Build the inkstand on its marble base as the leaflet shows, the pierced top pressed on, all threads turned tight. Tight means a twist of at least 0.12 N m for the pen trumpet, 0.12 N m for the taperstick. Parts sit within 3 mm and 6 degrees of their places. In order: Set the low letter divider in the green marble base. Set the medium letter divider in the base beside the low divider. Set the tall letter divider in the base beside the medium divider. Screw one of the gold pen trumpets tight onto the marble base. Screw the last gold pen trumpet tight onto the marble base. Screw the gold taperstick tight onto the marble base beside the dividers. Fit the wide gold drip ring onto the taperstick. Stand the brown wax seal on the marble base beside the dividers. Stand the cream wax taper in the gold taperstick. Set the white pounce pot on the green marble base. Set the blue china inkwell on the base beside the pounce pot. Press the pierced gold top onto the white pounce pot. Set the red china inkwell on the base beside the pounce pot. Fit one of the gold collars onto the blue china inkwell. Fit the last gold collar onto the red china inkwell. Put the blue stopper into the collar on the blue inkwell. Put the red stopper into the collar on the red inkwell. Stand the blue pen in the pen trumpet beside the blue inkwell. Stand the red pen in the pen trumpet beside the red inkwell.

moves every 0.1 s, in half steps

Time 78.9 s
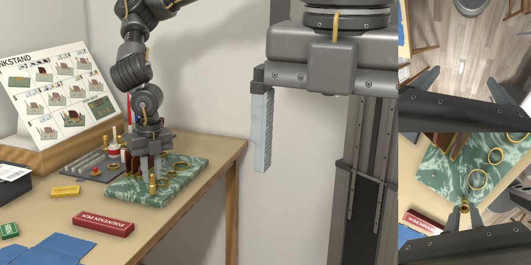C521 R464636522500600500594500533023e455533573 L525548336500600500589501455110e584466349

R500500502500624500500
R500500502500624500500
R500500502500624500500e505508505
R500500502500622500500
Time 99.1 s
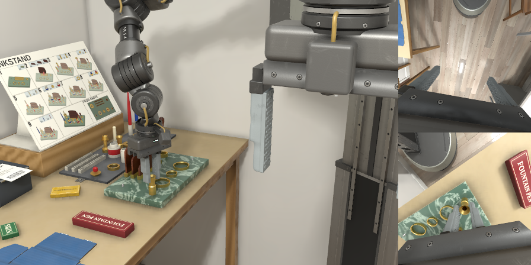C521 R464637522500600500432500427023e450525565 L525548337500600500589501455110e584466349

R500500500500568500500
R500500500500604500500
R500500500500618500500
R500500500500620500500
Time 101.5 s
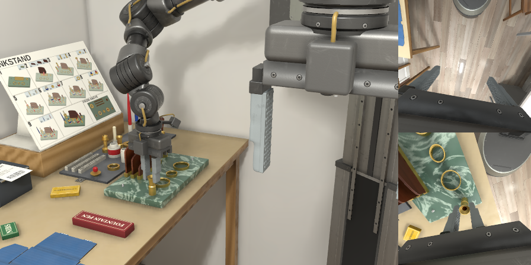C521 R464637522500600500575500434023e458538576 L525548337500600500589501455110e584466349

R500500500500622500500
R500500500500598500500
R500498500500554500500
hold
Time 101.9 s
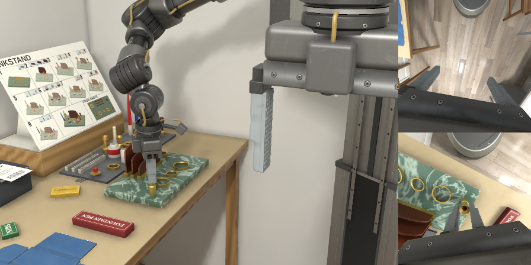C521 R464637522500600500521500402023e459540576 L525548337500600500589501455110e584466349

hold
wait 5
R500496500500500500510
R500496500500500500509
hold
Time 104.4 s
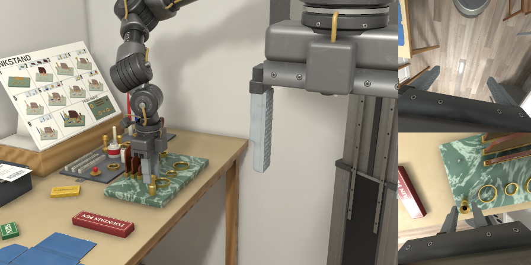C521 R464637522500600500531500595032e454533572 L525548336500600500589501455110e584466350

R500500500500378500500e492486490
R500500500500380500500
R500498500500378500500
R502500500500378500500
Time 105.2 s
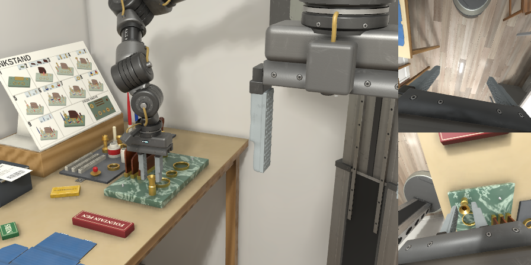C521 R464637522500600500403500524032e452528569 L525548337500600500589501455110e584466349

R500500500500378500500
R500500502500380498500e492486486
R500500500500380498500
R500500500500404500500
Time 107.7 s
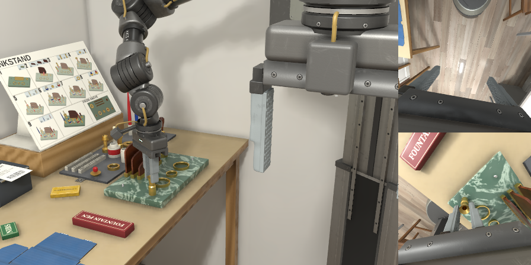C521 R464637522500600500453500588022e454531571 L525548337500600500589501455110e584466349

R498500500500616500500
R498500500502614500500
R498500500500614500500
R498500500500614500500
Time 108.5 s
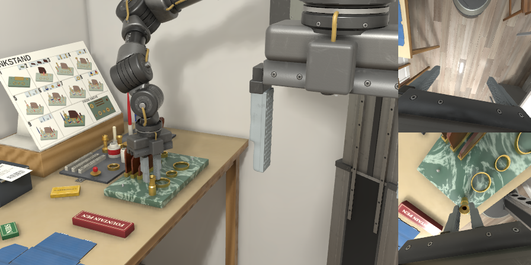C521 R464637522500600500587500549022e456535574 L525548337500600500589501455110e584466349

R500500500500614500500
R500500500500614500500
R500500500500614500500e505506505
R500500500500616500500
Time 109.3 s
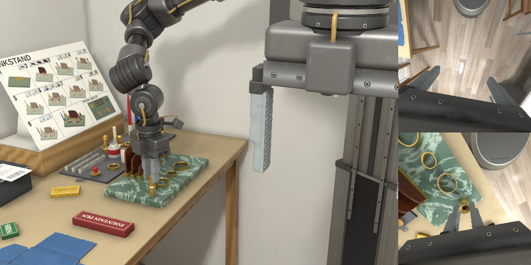C521 R464637522500600500565500424023e458539576 L525548337500600500589500455110e584466349

R500500502500534500500
R500500500500518500500
R500500500
hold
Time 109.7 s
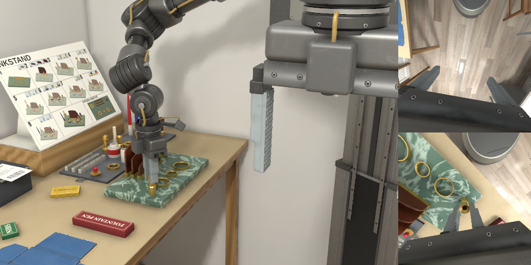C521 R464637522500600500552500415023e459539576 L525548336500600500589501455110e584466349

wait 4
R500502500
hold
hold
R500502502500518500500e498498500
R500502502500538500500
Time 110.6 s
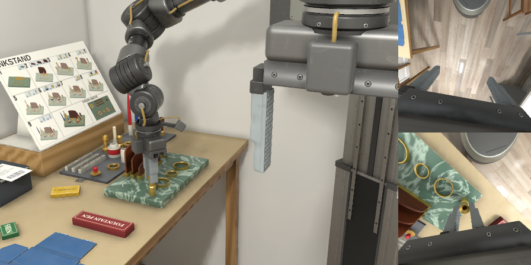C521 R464637522500600500549500413023e459539576 L525548337500600500589501455110e584466349

R502502500500550500500
R502502500500548500500
R500502500500532500500
hold
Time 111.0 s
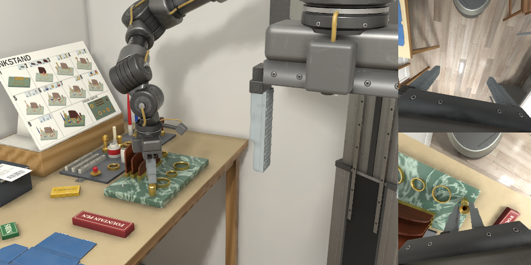C521 R464637522500600500522500402022e459540576 L525548337500600500589501455110e584466349

hold
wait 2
R500502500500502500510
hold
hold
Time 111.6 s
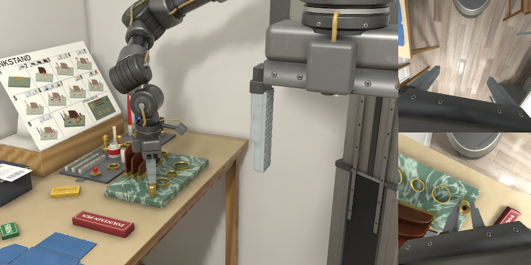C521 R464637522500600500522500402031e459540576 L525548337500600500589501455110e584466349

hold
hold
R500498500
R500490500
R500476502
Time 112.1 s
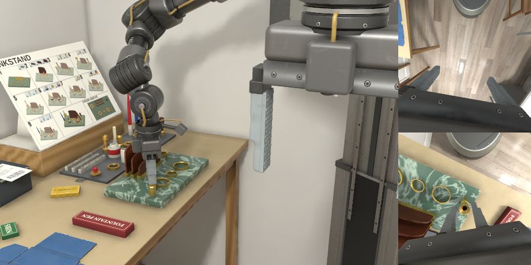C521 R464637522500600500521500402032e459540576 L525548337500600500589501455110e584466349

R496452510
R490428525
R481422550
R471434576
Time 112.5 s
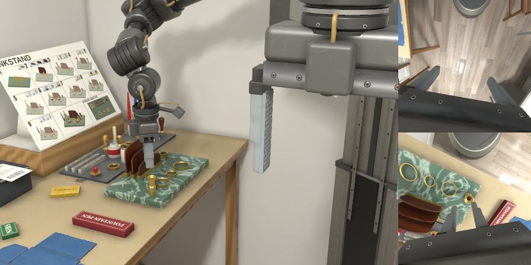C521 R463627525500600500521500402032e458532582 L525548336500600500589501455110e584466349

R463456597
R459476609
R458494611
R456504610
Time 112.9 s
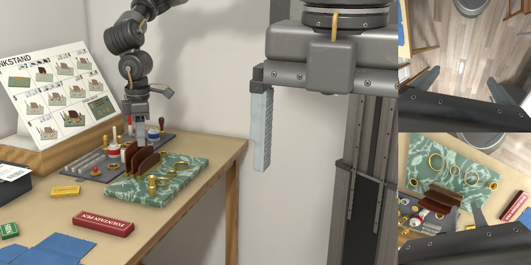C521 R455619546500600500521500402032e466522599 L525548337500600500589501455110e584466349

R456510610
R456510610
R456510610
R456510610500498502500
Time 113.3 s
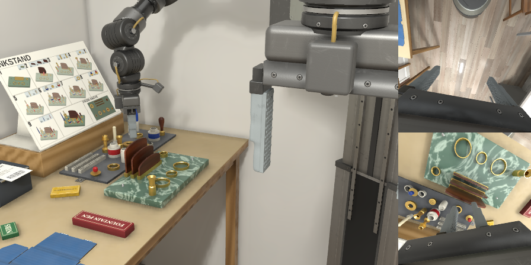C521 R447621565500600500521500402032e473516609 L525548336500600500589501455110e584466349

R456512610
R456512610
R456512610
R456510610
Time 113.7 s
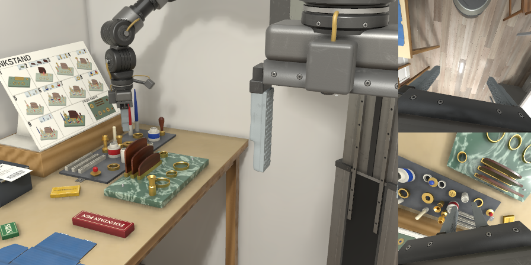C521 R437623589500600500522500402032e477513613 L525548337500600500589501455110e584466349

R459518605
R463530595e484520485
R471540572
R481540541
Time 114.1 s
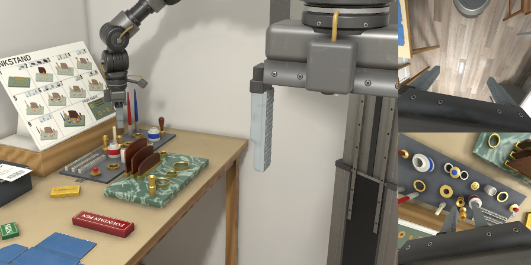C521 R430628608500600500522500402032e475516611 L525548337500600500589501455110e584466349

R493534517
hold
hold
hold
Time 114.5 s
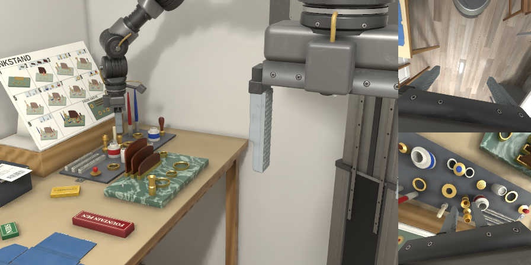C521 R429633610500600500522500402032e474519609 L525548336500600500589501455110e584466349

hold
R500520498
R499538496
R501544496
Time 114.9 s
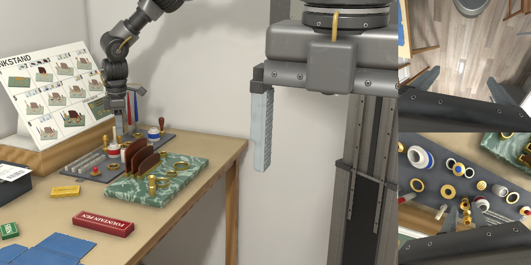C521 R429636610500600500522500402032e473522607 L525548337500600500589501455110e584466349

R500534500
R502520500
hold
hold
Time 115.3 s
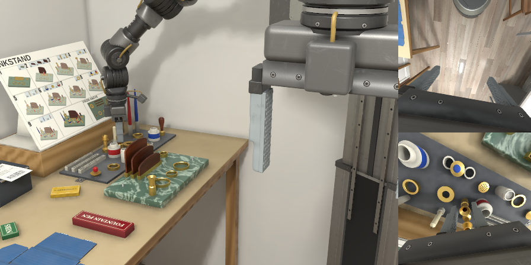C521 R429641610500600500522500402032e472525605 L525548337500600500589500455110e584466349

R500498500500500500484
hold
hold
hold
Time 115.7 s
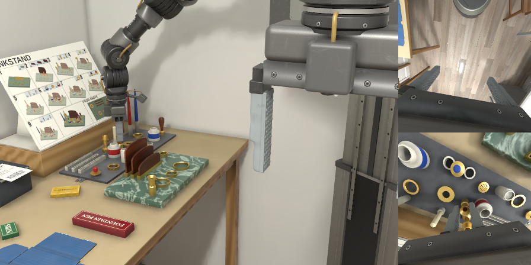C521 R429641610500600500522500402023e472525605 L525548337500600500589501455110e584466349

hold
R502488498
R509474495500498500490
R533464483500490500500
R564464469500482500500
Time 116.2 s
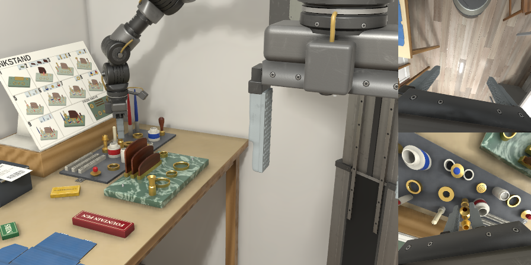C521 R430638609500600500523500403022e474521608 L525548337500600500589500455110e584466349

R591472455500472500500
R604480449498466500500
R609486446498462498500
R609488446498462498500
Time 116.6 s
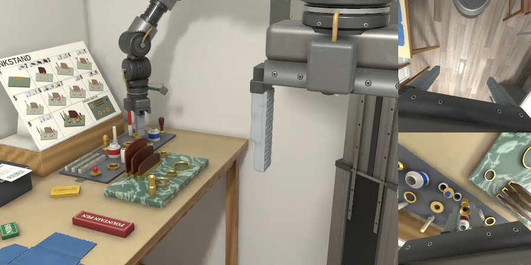C521 R450633599500600500544500410022e481511616 L525548337500600500589501455110e584466350

R607488446500462498500
R609488446498462500500
R609488446498462500500
R611488446498462500500
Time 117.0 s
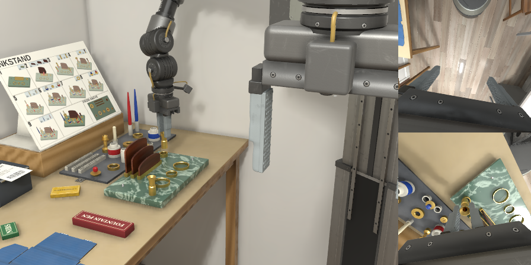C521 R471630589500600500566500425022e484507619 L525548337500600500589500455110e584466349

R604492449500466500500
R597498454500472498500
R567512467500482498500
R536524480500484500500
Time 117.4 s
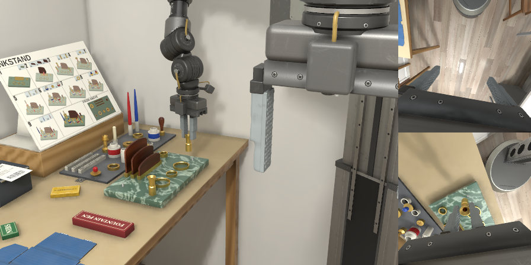C521 R488630581500600500578500438022e484510619 L525548337500600500589501455110e584466350

R514522492500452500500
R504510499500410500500
R500500500500384500500
R500498500500378500500
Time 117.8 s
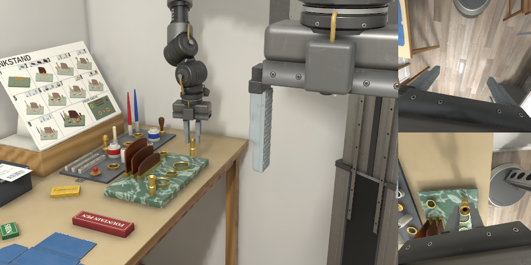C521 R491633579500600500599500484022e483512618 L525548337500600500589500455110e584466349

R500498500500376500500
R500500500500376500500
R498500500500376500500
R500500500500376500500
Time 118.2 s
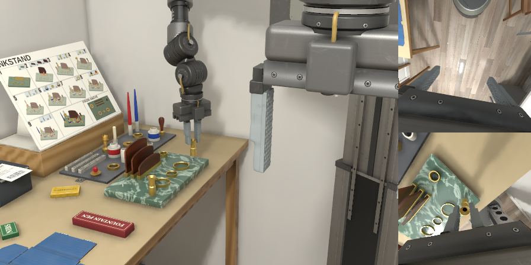C521 R491633579500600500584500554022e483512618 L525548336500600500589501455110e584466349

R500500500500376500500
R502498500500376500500
R500498500500376500500
R500498500500376500500
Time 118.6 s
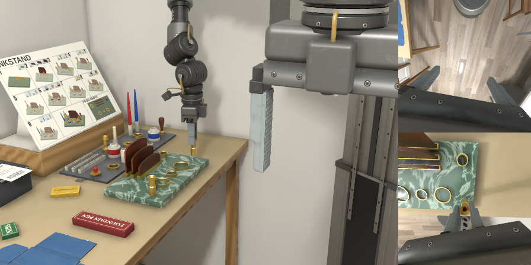C521 R491633579500600500506500600022e483512618 L525548337500600500589501455110e584466349

R500500500500376500500
R500500500500384500500
R500500500500424500500
R500500500500466500500
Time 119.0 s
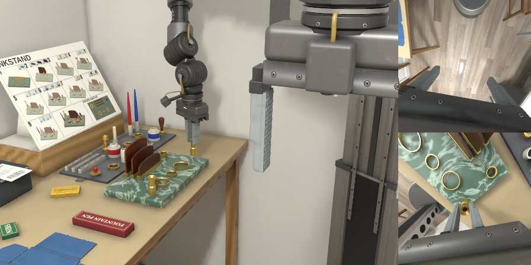C521 R491633579500600500439500579022e483512618 L525548337500600500589500455110e584466349

hold
hold
R498506498
R496512497
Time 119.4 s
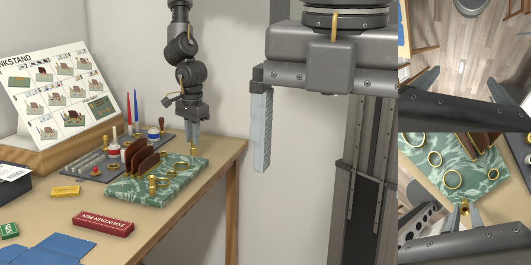C521 R491633579500600500436500577022e483513618 L525548337500600500589501455110e584466349

R498516498
R500514500
R502512500
R504508503
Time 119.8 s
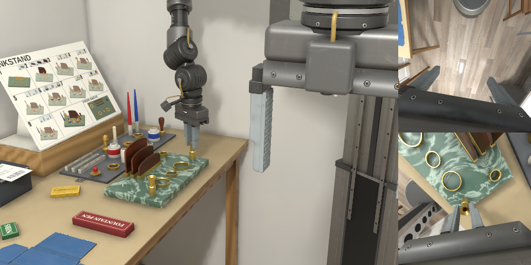C521 R490636579500600500436499577023e483515617 L525548337500600500589500455110e584466349

R506502503498498498500
hold
hold
hold
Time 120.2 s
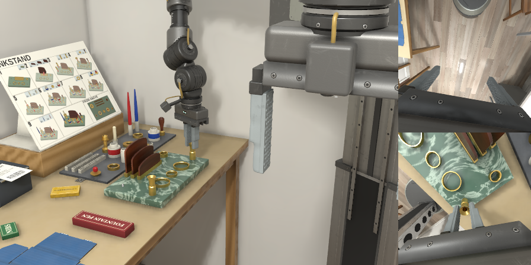C521 R490636579500600500436500577022e483515617 L525548336500600500589500455110e584466349

hold
hold
hold
R506502501500542498500
R506502501500586498500
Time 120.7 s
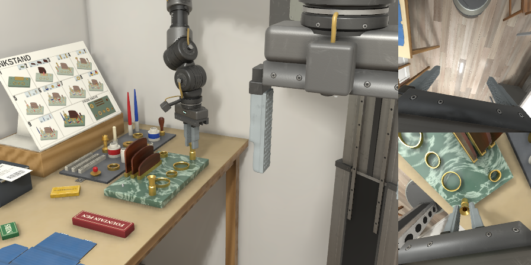C521 R490636579500600500441500581022e483515617 L525548336500600500589500455110e584466349

R506502501500612498500
R506502501500616498500
R508502501500616498500
R508502499500616500500
